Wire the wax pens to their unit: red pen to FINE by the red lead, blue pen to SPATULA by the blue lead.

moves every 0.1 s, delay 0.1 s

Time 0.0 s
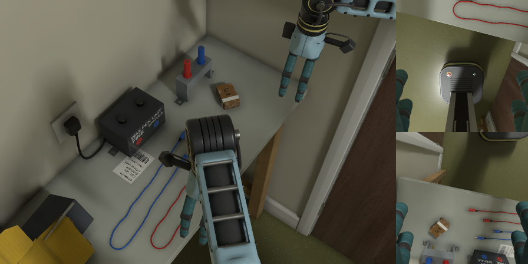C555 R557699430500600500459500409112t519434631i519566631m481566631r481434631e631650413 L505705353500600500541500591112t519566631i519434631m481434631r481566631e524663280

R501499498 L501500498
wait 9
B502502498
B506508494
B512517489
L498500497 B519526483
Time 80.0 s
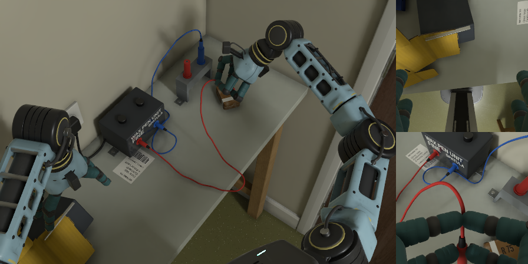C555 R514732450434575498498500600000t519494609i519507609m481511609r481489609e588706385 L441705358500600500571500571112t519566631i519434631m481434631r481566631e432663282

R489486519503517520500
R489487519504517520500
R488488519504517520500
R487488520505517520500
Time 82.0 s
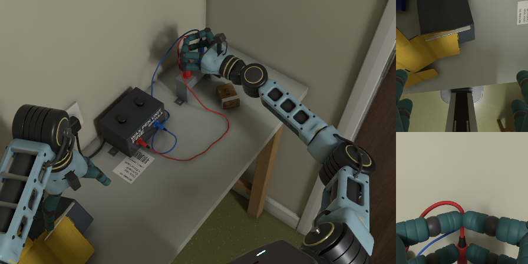C555 R491723478420500560560500580000t519494609i519507609m481511609r481490608e581724383 L441705358500600500571500571112t519566631i519434631m481434631r481566631e432663282

R499500498
R499503498500500499500
R499507498499500499500
R499509498m500495497r500504498
R499509498t500504497i500494496r500505497
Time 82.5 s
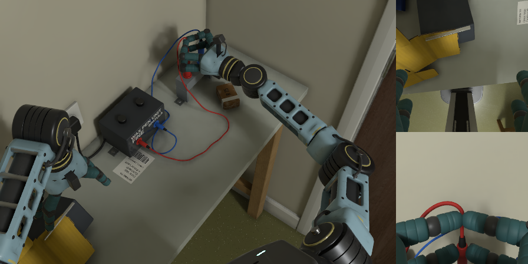C555 R491724478420501560560500580000t519494609i519507609m481511609r481489608e580725383 L441705358500600500571500571112t519566631i519434631m481434631r481566631e432663283

R500508499i500493495m500494496
R500508499t500503498i500495497m500497498r500503498
R501508498
R500508498
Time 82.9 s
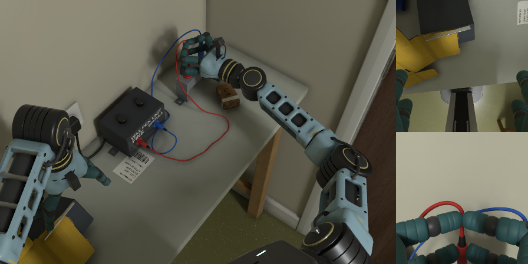C555 R491727478420501560560500580000t519494609i519507609m481511609r481490608e579726382 L441705358500600500571500571112t519566631i519434631m481434631r481566631e432663283

Rm500496498r500504498
Rr500503498
Rm500497498
hold
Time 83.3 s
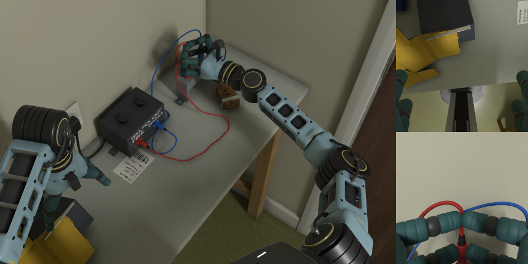C555 R491728478420501560560500580000t519494609i519507609m481510609r481490608e579728382 L441705358500600500571500571112t519566631i519434631m481434631r481566631e432663283

hold
Rt500502498i500497497
Rt500497499i500502498m500501499r500499499
Rt500492500i500507500m500504500r500496501
Rt500491500i500508500m500505500r500494501
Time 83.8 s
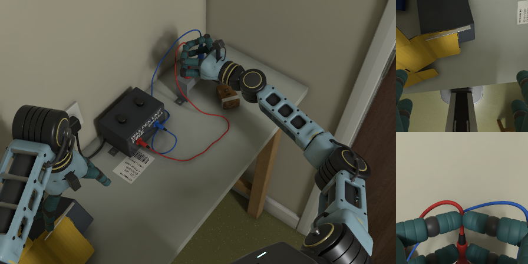C555 R491729478420502560560500580000t519492608i519508608m481511608r481489608e579728382 L441705358500600500571500571112t519566631i519434631m481434631r481566631e432663283

Ri500507501m500505501r500495501
L500499497
hold
hold
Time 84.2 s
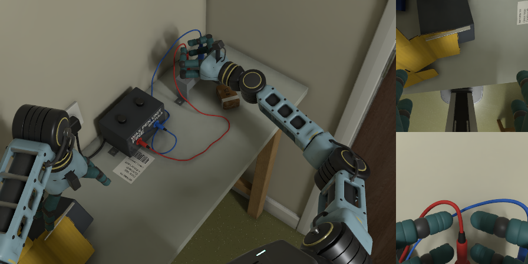C555 R491729478420502560560500580015t519484609i519516609m481516609r481484609e579728382 L441705358500600500571500571112t519566631i519434631m481434631r481566631e432663283

R499499499
R498497500501500501500
R497496500t500505500i500495500m500495500r500505500
hold
Rt500505500i500495500m500495500r500505500
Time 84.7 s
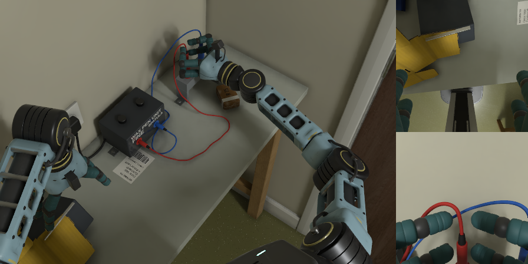C555 R490729479420501560560500580014t519485609i519515609m481516609r481485609e578728382 L441705358500600500571500571112t519566631i519434631m481434631r481566631e432663283

Rt500505500i500495500m500495500r500505500
Rt500505500i500495500m500500499r500499500
Rt500505500i500495500m500501499r500499499
Rt500505500i500495500
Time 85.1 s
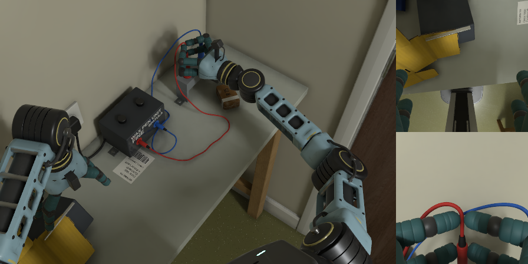C555 R490728479420500560560500580001t519492609i519509609m481512610r481488610e577729382 L441705358500600500571500571112t519566631i519434631m481434631r481566631e432663283

Ri500494500
Rt500504497i500494496m500494497r500506497
Rt500509491i500486487m500485490r500514490
Rt500514485i500480478m500479482r500520483
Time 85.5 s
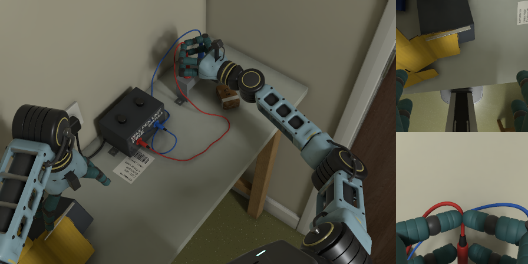C555 R490728479420500560560500580000t519493611i519508611m481513609r481488608e577729382 L441705358500600500571500571112t519566631i519434631m481434631r481566631e432663283

Rt500514486i500479478m500480481r500520482
Ri500481480
Ri500482482
Rt500513489i500482482
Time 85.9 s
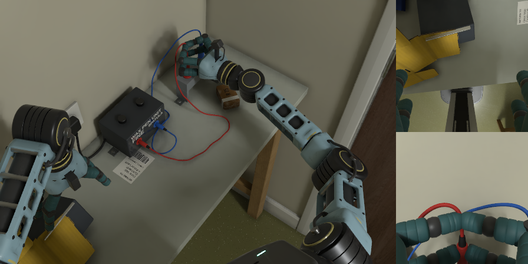C555 R490728479420501560560500580000t519495607i519505608m481510608r481491607e577728382 L441705358500600500571500571112t519566631i519434631m481434631r481566631e432663283

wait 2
R500502499
R500505499
R500508499
R499511499
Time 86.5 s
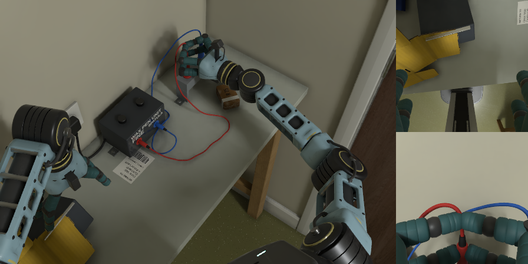C555 R490728479420500560560500580000t519495608i519505608m481510608r481491607e577729382 L441705358500600500571500571112t519566631i519434631m481434631r481566631e432663283

R498512500
R498512500
R498511500500500500500
Rm500481482
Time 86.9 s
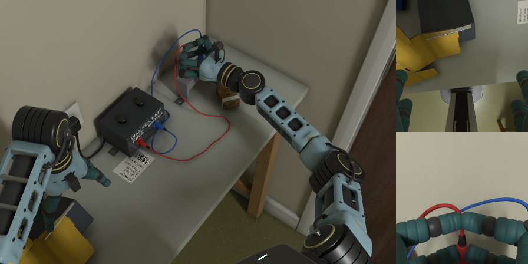C555 R490730479420500560560500580000t519495608i519505608m481510608r481491607e576730382 L441705357500600500571500571112t519566631i519434631m481434631r481566631e432663283

hold
hold
R499503499
R500499498t500512489r500518483
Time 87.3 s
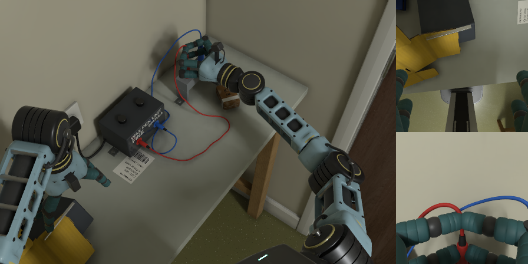C555 R490730479420500560560500580000t519495608i519505608m481510608r481491607e576730381 L441705357500600500571500571112t519566631i519434631m481434631r481566631e432663283

R500498498t500507493i500488488m500486488r500513489
Rt500495499i500502497m500498497r500501497
Rt500487501i500512501m500507501r500492501
Rt500486502i500514502m500509501r500491502
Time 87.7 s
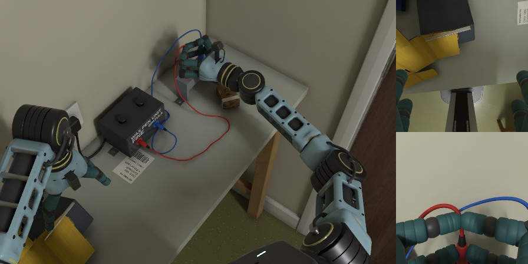C555 R490730479420501560560500580000t519492607i519507607m481511608r481489607e577730382 L441705358500600500571500571112t519566631i519434631m481434631r481566631e432663283

Rt500489502i500513502m500509501r500491502
Rt500496501i500506501m500505501r500495501
Rm500501500r500499500
R501499497t500501500i500499500
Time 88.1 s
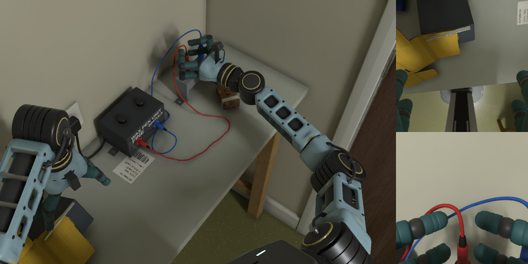C555 R490730479420500560560500580023t519480609i519519609m481519609r481481609e577730381 L441705358500600500571500571112t519566631i519434631m481434631r481566631e432663283

R507499493
R515498488
R524496481
R531493475
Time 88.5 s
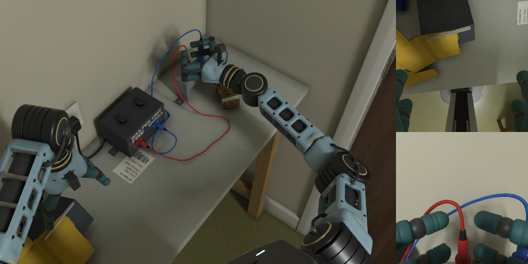C555 R493730477420500560560500580021t519481609i519518609m481519609r481481609e579730380 L441705358500600500571500571112t519566631i519434631m481434631r481566631e432663283

R534490472
R535487471
R532484474
R527483477
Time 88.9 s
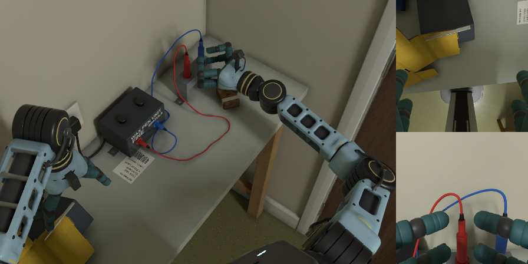C555 R503727469420500561561500580021t519481609i519518609m481519609r481481609e592728375 L441705358500600500571500571112t519566631i519434631m481434631r481566631e432663283

R517487484
R509492490
hold
hold
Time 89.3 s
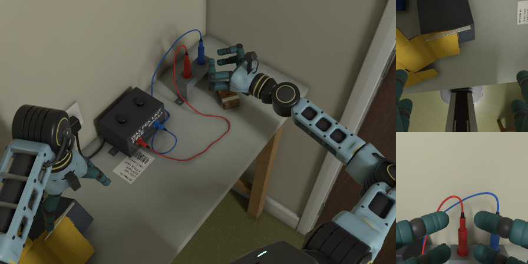C555 R509724464420500560560500580021t519481609i519518609m481519609r481481609e600724371 L441705358500600500571500571112t519566631i519434631m481434631r481566631e432663283

hold
hold
hold
hold
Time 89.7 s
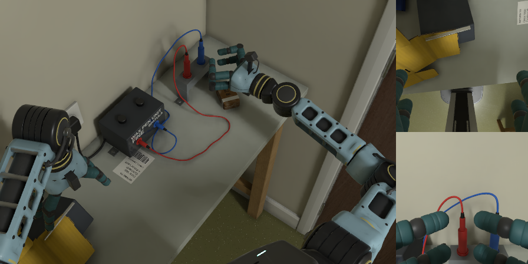C555 R509724464420500560560500580021t519481609i519518609m481519609r481481609e601724371 L441705358500600500571500571112t519566631i519434631m481434631r481566631e432663283

hold
hold
hold
hold
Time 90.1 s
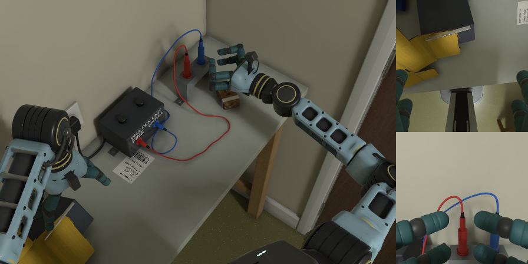C555 R509724464420500560560500580021t519481609i519518609m481519609r481481609e601725371 L441705358500600500571500571112t519566631i519434631m481434631r481566631e432663283

done
